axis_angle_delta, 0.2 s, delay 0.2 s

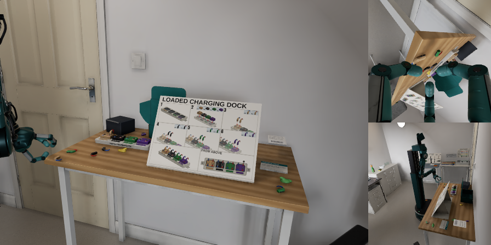R 314 50 50, 76 -32 -57, 60 1 80, 32, tips 0 -24 136, 21 12 137, -21 12 136. Base. Camera -416 -767 446, 91 31 -27, 33 -94 3

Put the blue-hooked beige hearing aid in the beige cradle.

position: -0.3 0.1 -0.1; rotation: -0.62 0.05 0.79 33.1; thumb: 0.0 0.0 0.0; index: 0.0 0.0 0.0; middle: 0.0 0.0 0.0
base: 0.0 0.0 0.0
